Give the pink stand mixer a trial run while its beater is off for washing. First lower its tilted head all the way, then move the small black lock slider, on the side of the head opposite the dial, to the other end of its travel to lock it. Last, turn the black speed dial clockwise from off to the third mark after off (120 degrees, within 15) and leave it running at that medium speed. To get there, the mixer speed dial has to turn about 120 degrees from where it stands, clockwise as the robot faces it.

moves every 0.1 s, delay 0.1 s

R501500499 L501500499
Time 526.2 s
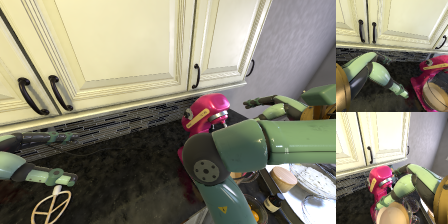C532 R552540312445565552554480582081t513490603i518589604m503590605e516537276 L461539279568558545558495418081t513510603i518411604m503411605e411549213

Rt500499500i500502500
Rt500493497i500508496m500505498
Rt500487493i500511494m500512494
Rt499484489i500517488m500516489
Rt500486489i500516489m500515489
Ri500511491m500509492
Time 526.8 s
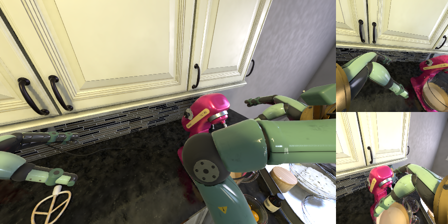C532 R552540312445565552554480582081t512475595i518602597m503603597e516537276 L461539279568558545558495418081t513510603i518411604m503411605e411549213

Rt500496496i500506495m500505496
Rt500498498i500502497m500502498
Ri500499500m500499500
R502501502500499499500t500501501i500498501m500499501
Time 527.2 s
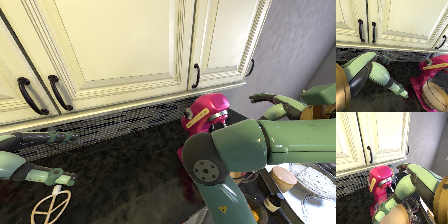C532 R552540312445565552554480582081t512469589i518610590m503610591e516537276 L461539279568558545558495418081t513510603i518411604m503411605e411549213

R504501507500496496500
R506500516501492491500e505497499
R507500525501488487500e508494496
R505499531501485484500e511493497
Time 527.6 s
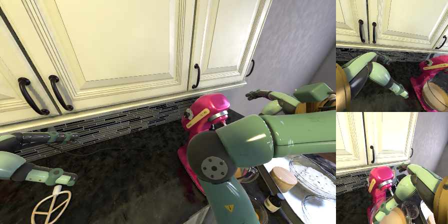C532 R553540317447570548545475586081t512470590i518608591m503609592e518536276 L461539279568558545558495418081t513510603i518411604m503411605e411549213

R502498535502483481500e515495503
R498498536502481479500e516499509
R495499536502480478500e517499510
R494500534502480478500
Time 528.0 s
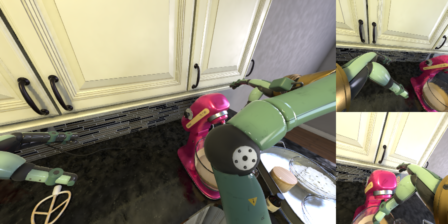C532 R553540334461586534505465594081t512470590i518608591m503609593e527534278 L461539279568558545558495418081t513510603i518411604m503411605e411549213

R493502533502480479500
R494505530502482481500
R496507526501484483500
R498507519501487486500
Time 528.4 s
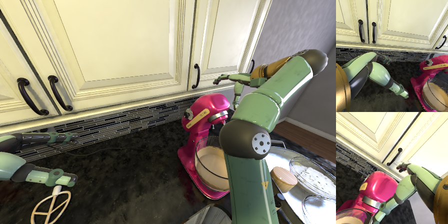C532 R551542346477593527473467590081t512470590i518608591m503609593e534535283 L461539278568558545558495418081t513510603i518411604m503411605e411549212

R499506512501491491500
R499504505501495495500
hold
R500500498
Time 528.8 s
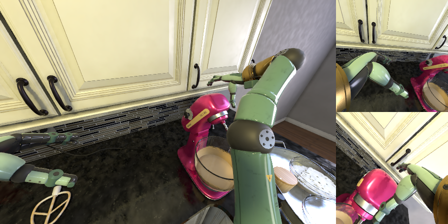C532 R550544351486596525458471586081t512470590i518608591m503609593e539538287 L461539278568558545558495418081t513510603i518411604m503411605e411549212

hold
hold
hold
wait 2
R500499497
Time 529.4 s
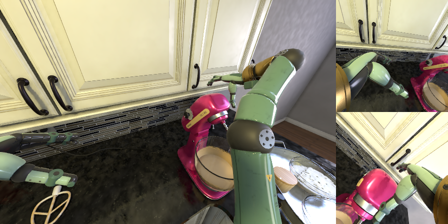C532 R550544352486596526458471586081t512470590i518608591m503609593e539538287 L461539278568558545558495418081t513510603i518411604m503411605e411549212

hold
hold
hold
R499504500
R498508501
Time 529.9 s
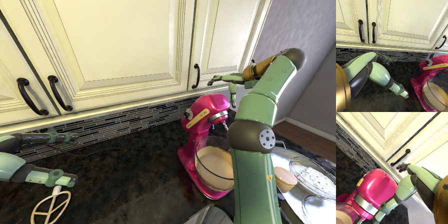C532 R551544351486596526458471586081t512470590i518608591m503609593e539537287 L461539278568558545558495418081t513510603i518411604m503411605e411549212

R496513502
R495516503
R496514503
R498509501e494507506
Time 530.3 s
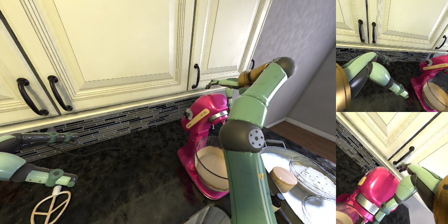C532 R549549353485596526459470586081t512470590i518608591m503609593e535539288 L461539278568558545558495418081t513510603i518411604m503411605e411549212

R499504499
hold
hold
Rt500503502i500496503m500496503
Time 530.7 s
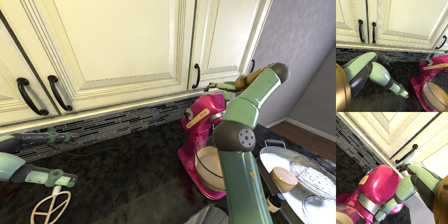C532 R549552354486596526458471586081t512470590i518608591m503609593e534540289 L461539278568558545558495418081t513510603i518411604m503411605e411549212

Rt500509508i500488509m500488509
Rt500511508m500488508
Rt500509506i500488508m500487508
Rt500506503i500494504m500495503
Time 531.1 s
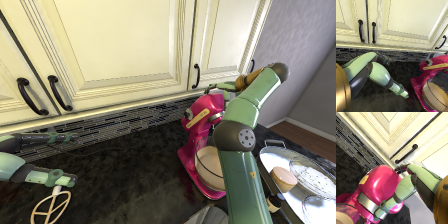C532 R549552354486596526458471586081t512479597i518598599m503598601e534540289 L461539278568558545558495418081t513510603i518411604m503411605e411549212

Rt501496498i500495503m500501500
Rt500498498i500494502m500497500
hold
Rt500503501i500492503m500494502
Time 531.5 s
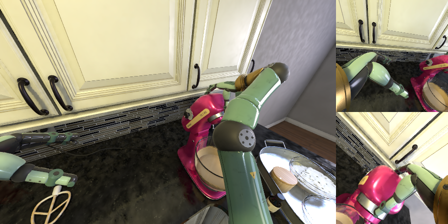C532 R549552354485595526459470586081t513478597i518595602m503597602e534540289 L461539278568558545558495418081t513510603i518411604m503411605e411549212

hold
hold
hold
R501500498500500500500
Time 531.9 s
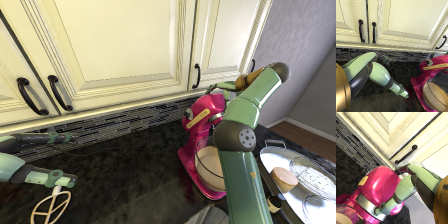C532 R549551354485595527459470586081t513481598i518593603m503594603e534540289 L461539278568558545558495418081t513510603i518411604m503411605e412549212

hold
Rt500501500
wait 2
R503503494501500500500
R505506490503500501500
R508509485506500503500
R511511479509500505500
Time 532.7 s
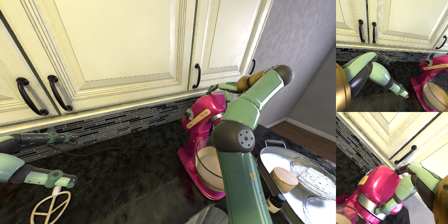C532 R550552352484594531459465584081t513482598i518596601m503597602e532539286 L461539278568558545558495418081t513510603i518411604m503411605e412549211

R513514475511500507500
R514517475513500507500
R513519478514500507500 L502500500
R511520483513500506500e506494494
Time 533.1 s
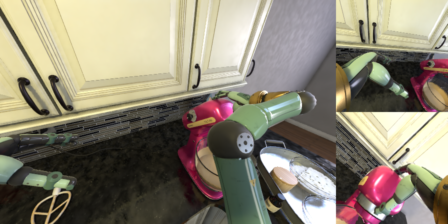C532 R554557343474583549464445575081t513482598i518592603m503593603e529537285 L461539278568558545557496418081t513510603i518411604m503411605e411549214

R509521486513500506500i500496502m500498501e514491492
R508523486513499507500t499501501i499496501e521491492
R508524488512499507500e526495497
R507525489513500507500e530498500
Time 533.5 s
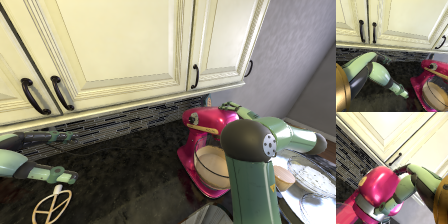C532 R558565336465567566471425560081t514480598i518592603m503593603e537533283 L460539280568558545558495418081t513510603i518411604m503411605e411549215

R506525491513500506500e537500500
R505524493512500506500e542504499
R503523495512500506500t497503500m500499500e542508500
R501521497511500505500t496504501e538513503
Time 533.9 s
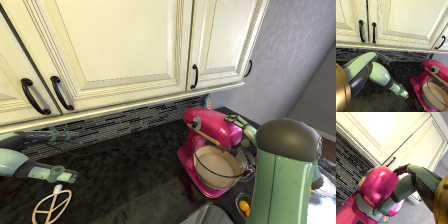C531 R560573332460550577479413545081t515480598i518592603m503593603e549534284 L460539280568558545558495418081t513510603i518411604m503411605e410550216

R501518498509500505500t496505502i499495502e534515502
R500515499508500504500t498505502i499493503m500496501e531514497
R499510501506500502500e523511495
R498506503503500501500e514506496
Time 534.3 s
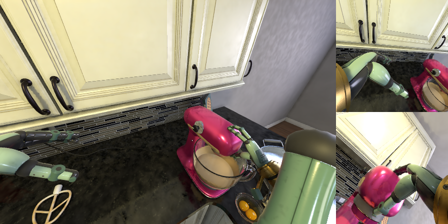C531 R561581328456533584487406531081t515479598i518592603m504593603e565541284 L460539280568558545558495418081t513510603i518411604m503411605e409550216

Ri499491503m500495501
R498503503500500500500t498502500i500491502m500495501
Rt498500499i500493502m501496501
hold
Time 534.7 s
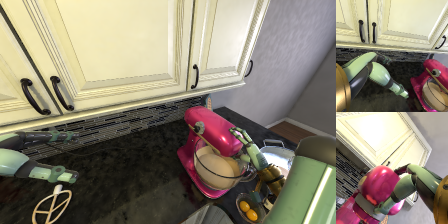C532 R562582328456529585488404527081t515481598i518593602m503594603e570542282 L460539280568558545558495418081t513510603i518411604m503411605e410550215

Rt499500500i500494502m500496501
R499502501t501500501i500498501m500499501
R500502500498499499500t502500501i500501500m500501500
R502501497497499499500t500498499i500502499m500502499
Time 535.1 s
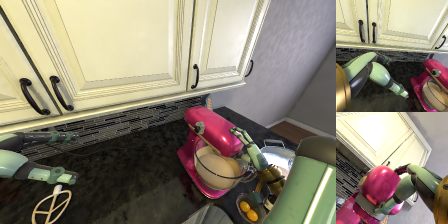C532 R562582327456530585488405527081t515480598i518595602m503596603e570542282 L460539279568558545557495418081t513510603i518411604m503411605e410549214

R504499493496499499500t503496497i500502498m500502497e499495495
R508497491495499499500t499496497i500503497m500503497
R513495491494499498500t497498500m500498501
R520493498492498498500t496513507i500494503m500488505
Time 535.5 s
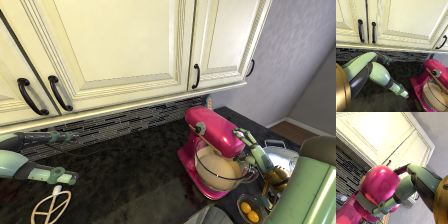C532 R566582323455536581486407534081t516476596i518596601m503599600e569540278 L461539279568558544557495418081t513510603i518411604m503411605e411549213

R526492506490497499500t498512507
R529489516487497500500t499512505m500488503
R529487525483496500500t500514503m500490501
R523487532480495501500t500513502m500488500
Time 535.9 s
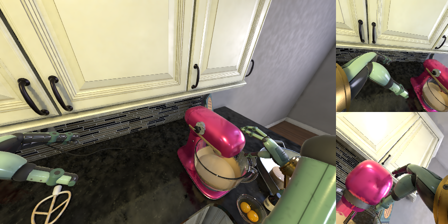C532 R575579327452549573483413547081t513488602i518589604m503586605e568539278 L461539279568558545557495418081t513510603i518411604m503411605e411549213

R515488535479495501500t500508501m500488500
R505492537478496502500t500503500m500488500
R496498538477497503500t500509500m500488500
R489505538477499504500t500511500m500495500e497522524
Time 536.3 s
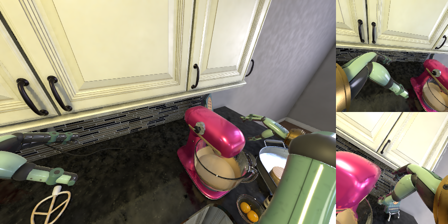C532 R582575342446569548478433571067t513500605i518588605m503571605e568543283 L460539279568558545558495418081t513510603i518411604m503411605e410549213

R485511537477500505500t500510500m500495500e498528525
R483515532479501505500i500499501m500499500
R484516525483503505500t500504500i500493502m500496499
R487513517488503504500t500501500i500497501m500499500 L500500497
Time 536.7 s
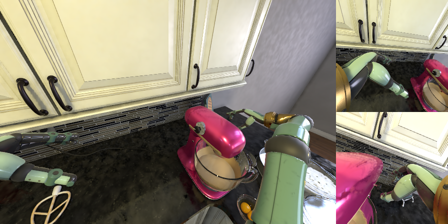C532 R575581358440578518480464591052t513511605i518587605m503564605e568556294 L460539279568558545558495418081t513510603i518411604m503411605e411549212

R491509509493502503500t500503500i500490500
R495505502497501502500i500491499
Rt500503500i500492499
Ri500491500
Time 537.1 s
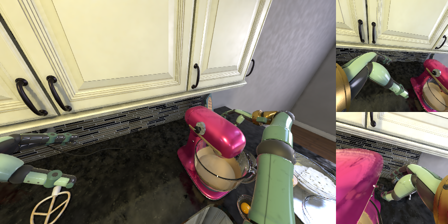C532 R572584362438578512483472595043t513514605i518576606m503563605e569560295 L461539278568558545558495418081t513510603i518411604m503411605e410549212

R499499498i500495500
Rt501512498i500492500m501496499
Rt500501500i500498500m501500500
Ri500495500m500501500
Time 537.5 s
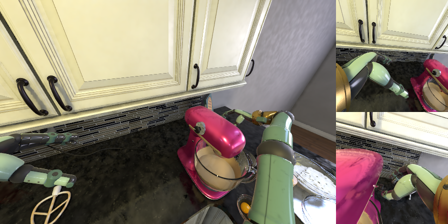C532 R572584362438577512484472595035t513518605i518568605m503562605e569561296 L460539278568558545558495418081t513510603i518411604m503411605e410549212

Rt499495500
R497499496
R497499495
Rt500499500
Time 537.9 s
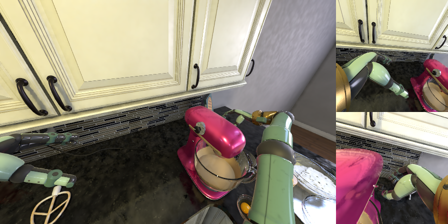C532 R572584362438577512484472595034t513516604i518564606m503563605e569560295 L460539278568558545558495418081t513510603i518411604m503411605e410549212

hold
hold
R496503498
R493505498
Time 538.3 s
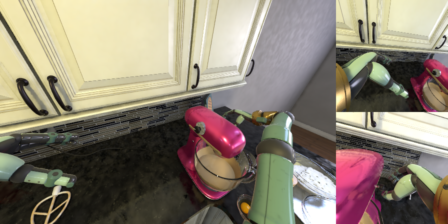C532 R572584362438577512484472595035t513516604i518563606m503563605e568559296 L461539278568558545558495418081t513510603i518411604m503411605e410549212

R490508498
R487510499500501500500
R489508499
R493505498
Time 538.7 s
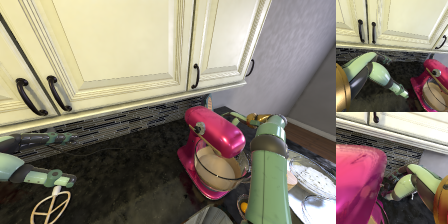C532 R567588362438577512484472595035t513515604i518563606m503563605e564557297 L460539278568558545558495418081t513510603i518411604m503411605e410549212

R496503498
hold
hold
Rt500504500i500495500m500496500
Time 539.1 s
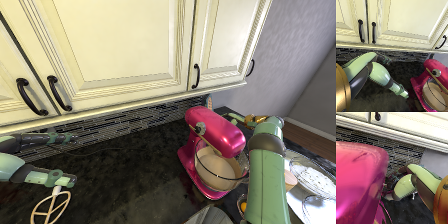C532 R566589362438577512484472595035t513515604i518563606m503563605e562556297 L461539278568558545558495418081t513510603i518411604m503411605e411549212

R499499497t500512500i500487500m500488500
Ri500487500m500488500
Rt500510500i500493500m500495500
Rt500501500i500495500m500495500
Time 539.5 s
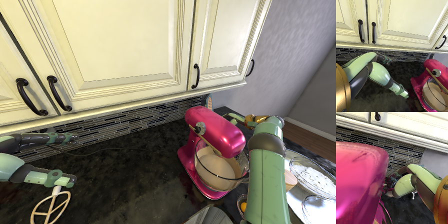C532 R566589362438577512484472595015t512525605i518552606m503553606e562556297 L461539278568558545558495418081t513510603i518411604m503411605e411549212

Rt501503498i500495498m500498499
Rt501510497i499491497m500496498
Rt502515494i499489495m500496497
Rt501515495i499490496
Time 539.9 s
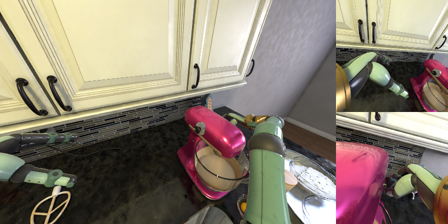C532 R566589362438577512484472595012t513526604i518550605m503551605e563556297 L461539278568558545558495418081t513510603i518411604m503411605e411549212

R501499495t501513496i500491497m501496499
R503499492t501510498i500492498
R504499489t501510497
R505499486t500511496i499489496m500494498
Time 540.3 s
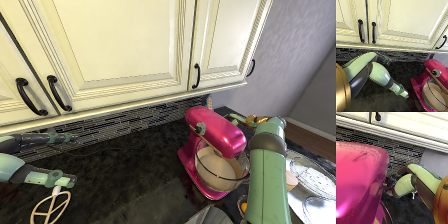C532 R567589361438577512485472595012t513527604i519551606m504552605e563555296 L461539278568558545558495418081t513510603i518411604m503411605e411549211

R505499485t500510497i499491497m500495499
R505499486m500496498
R504499489e498501501
R502499492i499492497
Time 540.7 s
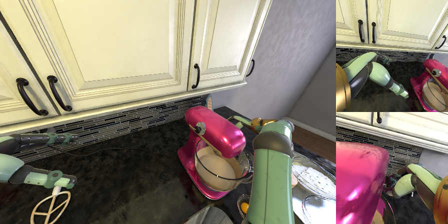C532 R570589356438577513485472595012t513525604i518550606m503550605e563552295 L461539278568558545557495418081t513510603i518411604m503411605e411549212

Rt500512496i499491496
R501499495t500513496i499489496m500495498
Rt500514495i498488496m500494498
hold
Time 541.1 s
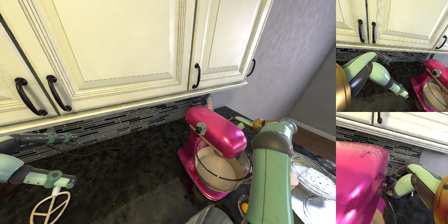C532 R570589354438577513484472595011t513527604i519551606m503552605e563552294 L461539278568558545557495418081t513510603i518411604m503411605e411549211

Rt500510497i499491497m501495498
R502499496t500503499i501496499m500498499
R503498496t500499500i501500500m500501500
R505496496t500498500i500501500m500502500
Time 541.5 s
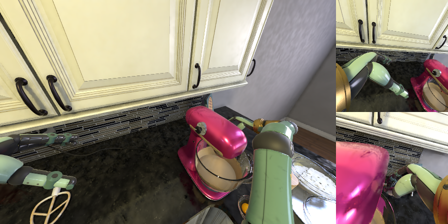C532 R571589354438577513484472595013t513527604i519552606m503552605e563552294 L461539277568558545557495418081t513510603i518411604m503411605e412549211

R506494497t500496500i500502499m500503500
R506492497t500495500i500502499m500504500
R506489496500499501500t500492501i500509499m500508500
R505482492501499503500i499508500
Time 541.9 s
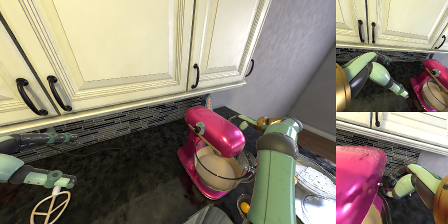C532 R573586354437577512484472595020t513523604i519555606m503556605e565553294 L461539278568558545558495418081t513510603i518411604m503411605e410549212

R503473487501498504500t500497501i499503500m500503500
R501465480501496505500t500491500i499508500m500508500
R499460474500494506500t500490500i500509500m500510500
R496459470499492506500i500508500
